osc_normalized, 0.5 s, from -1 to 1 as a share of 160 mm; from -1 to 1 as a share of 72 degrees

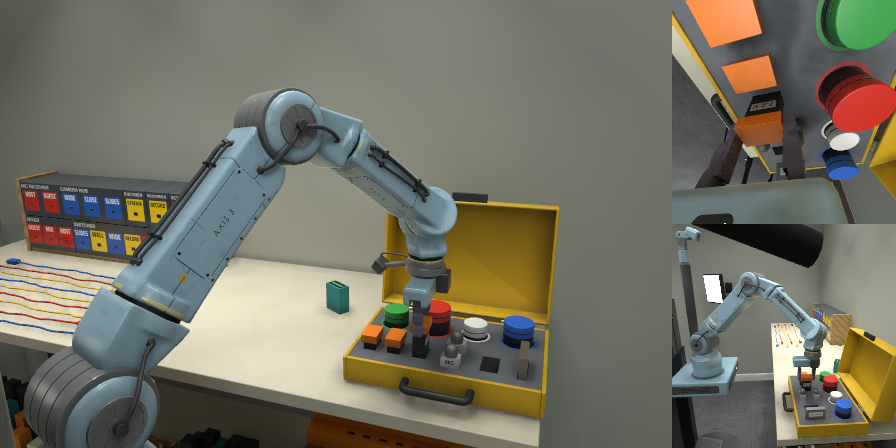R 563 -264 106, 0 0 -100, 100 1 0, 44. Base. Camera -336 -465 544, 89 37 -27, 38 -93 -2

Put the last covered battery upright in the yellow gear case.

[0.002, 0.000, -0.073, 0.000, 0.000, 0.000, 0.05, 0.000, 0.000, 0.000]
